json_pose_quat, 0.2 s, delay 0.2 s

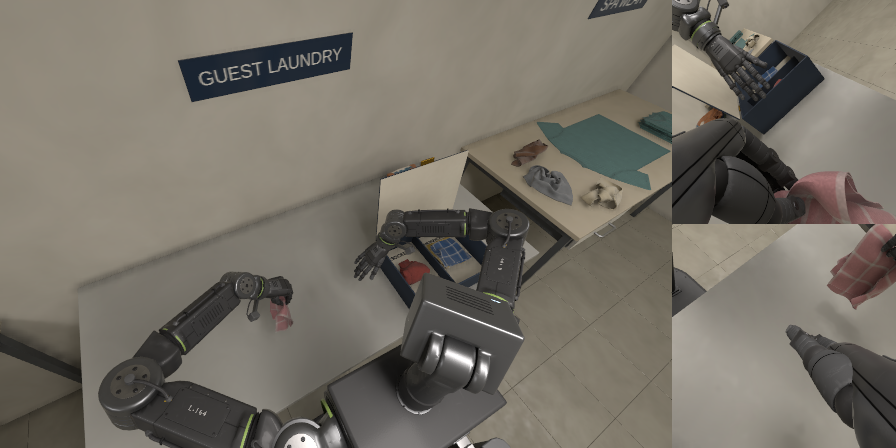R 437 -232 218, 0 -34 -94, 0 94 -34, 25, tips 47 87 62, 23 121 81, 3 129 85, -14 117 87, -33 103 71. L 448 111 239, 0 -6 -100, -1 100 -6, 0, tips 12 -30 104, 18 -44 106, 4 -41 106, -10 -39 103, -23 -39 92. Base. Camera 29 197 1116, 55 -32 -77, -46 -89 5
{"right": {"position": [0.437, -0.232, 0.218], "rotation": [0.002, 0.002, -0.985, 0.174], "gripper": 0.025, "thumb": [0.047, 0.087, 0.062], "index": [0.023, 0.121, 0.081], "middle": [0.003, 0.129, 0.085], "ring": [-0.014, 0.117, 0.087], "little": [-0.033, 0.103, 0.071]}, "left": {"position": [0.448, 0.111, 0.239], "rotation": [0.001, 0.003, -1.000, 0.028], "gripper": 0.000, "thumb": [0.012, -0.030, 0.104], "index": [0.018, -0.044, 0.106], "middle": [0.004, -0.041, 0.106], "ring": [-0.010, -0.039, 0.103], "little": [-0.023, -0.039, 0.092]}, "base": [0.000, 0.000, 0.000]}

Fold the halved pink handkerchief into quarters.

{"right": {"position": [0.435, -0.199, 0.193], "rotation": [0.001, 0.002, -0.985, 0.173], "thumb": [0.048, 0.087, 0.062], "index": [0.023, 0.120, 0.082], "ring": [-0.014, 0.121, 0.082]}, "left": {"position": [0.447, 0.110, 0.182], "rotation": [0.000, 0.003, -1.000, 0.028], "thumb": [0.014, -0.042, 0.100], "index": [0.017, -0.037, 0.103], "middle": [0.004, -0.038, 0.104], "ring": [-0.010, -0.039, 0.102]}}
